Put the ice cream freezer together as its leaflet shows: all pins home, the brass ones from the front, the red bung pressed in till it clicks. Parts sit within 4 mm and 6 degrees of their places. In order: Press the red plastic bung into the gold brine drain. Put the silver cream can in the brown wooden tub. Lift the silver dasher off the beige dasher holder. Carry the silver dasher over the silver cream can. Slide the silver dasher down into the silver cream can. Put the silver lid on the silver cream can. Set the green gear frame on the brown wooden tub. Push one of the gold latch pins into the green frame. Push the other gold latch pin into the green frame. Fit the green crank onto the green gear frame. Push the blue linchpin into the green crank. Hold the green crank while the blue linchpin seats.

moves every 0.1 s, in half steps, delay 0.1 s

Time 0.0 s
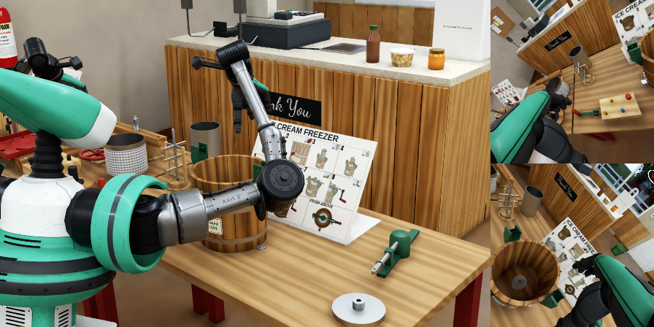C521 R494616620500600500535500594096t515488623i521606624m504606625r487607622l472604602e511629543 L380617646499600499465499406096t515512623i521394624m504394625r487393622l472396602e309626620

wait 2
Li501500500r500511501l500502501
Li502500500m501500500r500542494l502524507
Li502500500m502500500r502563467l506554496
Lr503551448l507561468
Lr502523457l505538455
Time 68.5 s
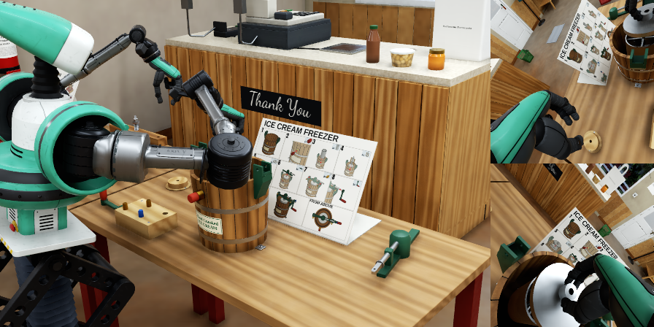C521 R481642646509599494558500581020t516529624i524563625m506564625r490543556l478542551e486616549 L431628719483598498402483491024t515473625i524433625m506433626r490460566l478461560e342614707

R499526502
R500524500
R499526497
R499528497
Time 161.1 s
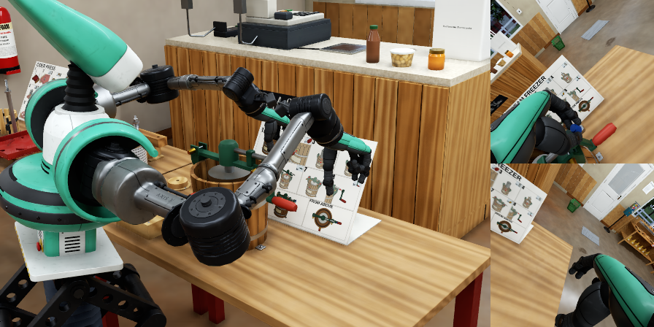C521 R546628545503600503578495562071t514504624i524589626m506590626r490541567l479539559e483608460 L514638614499600497419497441009t515467625i524443626m506442624r490457556l478458551e435600662

Lt500502500i500497500m500496501
Lt500505500i500492500m500492502r500501501l500501501
Lt500507500i500490500m500487502r500500503l501502503
Lt500505500i500493500m500485503r500501504l501502505
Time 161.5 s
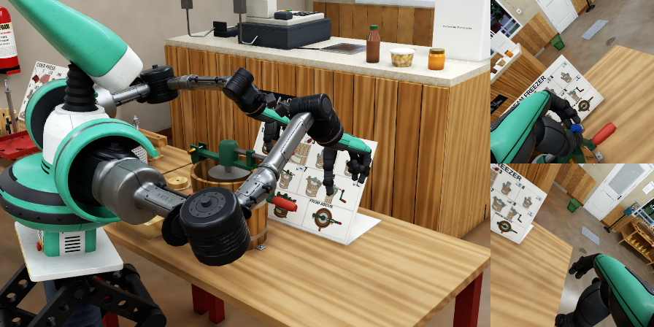C521 R546628545503600503578495562071t514504624i524589626m506590626r490541567l479539559e483608460 L514638614499600497419497441017t515471625i524437626m506440623r490457556l478459552e435600662

Lm500486503r500502507
Lm500498501
Lm500505500r500500503l500500502
Lm500506499r500500502
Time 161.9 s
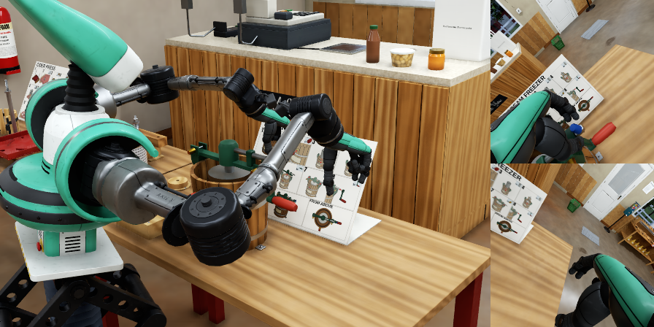C521 R546628546503600503578495562071t514504624i524589626m506590626r490541567l479539559e483608460 L514639614499600497420497441030t515475625i524432626m506427626r490459563l479461556e435601662

Lr500500502l500500502
Ll500500502
L500498500t500502500i500497500m500498500r500501501
L498482499t500508500i500492500m500492500
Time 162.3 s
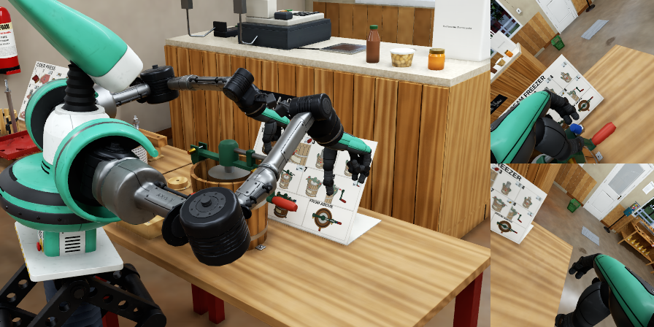C521 R546628545503600503578495562071t514504624i524589626m506590626r490541567l479539559e483608460 L514638614499600497420497441028t515475625i524432626m506431625r490459566l478461559e435600662

L498462499t500513500i500487500m500487500
L499450497t500517500i500484500m500484500
L498444492t500518500i500482500m500483500
L495440475t500518500i500482500m500483500
